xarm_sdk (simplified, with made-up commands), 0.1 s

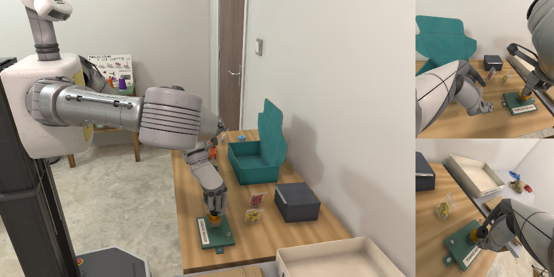R 474 -357 96, 1 1 -100, 27 -96 -1, 21, tips 14 25 134, 16 77 135, 7 47 80, -11 44 71. L 472 -167 164, -3 -63 -78, -100 4 0, 28, tips 14 -20 134, 17 -82 135, 7 -47 81, -11 -43 71. Base. Camera 260 -990 636, 27 87 -42, 95 -30 -1
right.set_servo_cartesian([474.3, -357.4, 95.8, -179.4, -0.9, 15.6])
right.set_gripper_position(170)
right.move_thumb(14.3, 24.9, 134.4)
right.move_index(16.3, 77.0, 135.4)
right.move_middle(7.0, 46.7, 79.8)
right.move_ring(-10.7, 43.6, 71.0)
left.set_servo_cartesian([471.7, -166.8, 163.5, 179.9, -39.1, -92.5])
left.set_gripper_position(227)
left.move_thumb(13.7, -20.3, 133.6)
left.move_index(16.5, -81.6, 135.3)
left.move_middle(6.6, -46.8, 80.6)
left.move_ring(-11.1, -43.4, 70.9)
base.move(0.0, 0.0, 0.0)

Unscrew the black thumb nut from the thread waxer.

right.set_servo_cartesian([473.2, -357.2, 95.7, -179.7, 0.3, -12.4])
right.set_gripper_position(171)
right.move_thumb(14.4, 25.1, 134.5)
right.move_index(16.2, 76.8, 135.3)
right.move_middle(7.0, 46.8, 80.1)
right.move_ring(-10.7, 43.6, 71.4)
left.set_servo_cartesian([471.2, -167.3, 163.6, 180.0, -39.1, -92.6])
left.move_thumb(13.4, -20.3, 133.5)
left.move_index(16.5, -81.5, 135.4)
left.move_middle(6.6, -47.3, 80.4)
left.move_ring(-11.1, -43.4, 70.8)
